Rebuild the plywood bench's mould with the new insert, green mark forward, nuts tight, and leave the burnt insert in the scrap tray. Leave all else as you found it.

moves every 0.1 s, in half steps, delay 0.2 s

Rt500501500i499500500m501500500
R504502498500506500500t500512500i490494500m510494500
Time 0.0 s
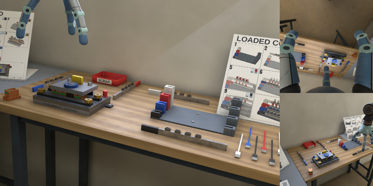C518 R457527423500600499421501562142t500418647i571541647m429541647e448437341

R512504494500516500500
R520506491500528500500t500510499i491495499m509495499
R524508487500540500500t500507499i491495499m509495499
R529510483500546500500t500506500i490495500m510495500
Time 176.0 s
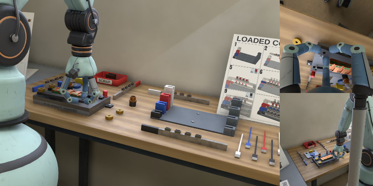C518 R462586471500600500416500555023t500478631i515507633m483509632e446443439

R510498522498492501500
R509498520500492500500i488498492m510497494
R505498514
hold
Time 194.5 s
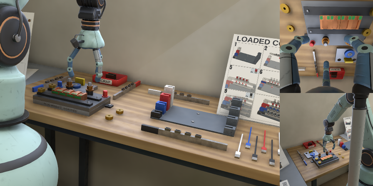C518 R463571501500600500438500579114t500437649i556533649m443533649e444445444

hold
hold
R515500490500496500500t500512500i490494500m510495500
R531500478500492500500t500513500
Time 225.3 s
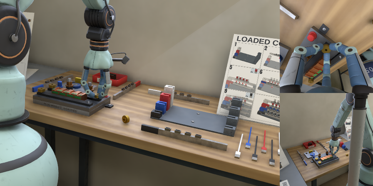C518 R472584489500600500477500403018t500482646i514508646m486509646e450448446

R500482500500404500500t500497500i503501500m498502500
R500488500499386498500t500497499i503501499m497502499
R500498500499384498500i504502500m496502500
R500500500500382500500
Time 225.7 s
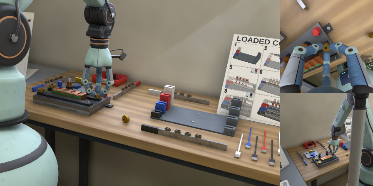C518 R472582489500600500517500401021t500480647i515509646m485510646e450447445

R500500500500382500500
R500500500500380500500m499500500
R500500500500380500500
R500500500500382500500m499500500
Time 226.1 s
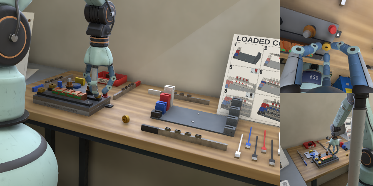C518 R472581489500600500587500450028t500478646i519511646m481512646e450447445

R500500500499384498500
R500500500499382498500
R500500500500380500500
R500500500500380500500
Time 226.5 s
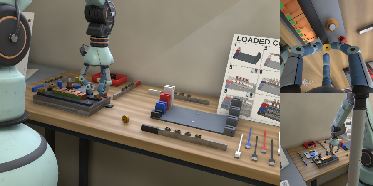C518 R472581489500600500593500536029t500478646i519511646m480512646e450447445

R500500500500384500500
R500500500500382500500
R500500500499380498500
R500500500499382498500
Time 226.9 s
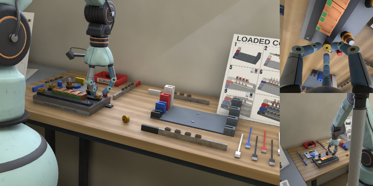C518 R472581489500600500531500595029t500478646i519511646m480512646e450447445

R500500500500382500500
R500500500500380500500
R500500500500382500500
R500500500500384500500
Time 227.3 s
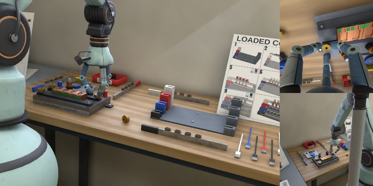C518 R472581489500600500445500584029t500478646i519511646m480512646e450447445

R500502500501384497500
R500504500501384497500
R500506500500382500500
R501510502500380500500
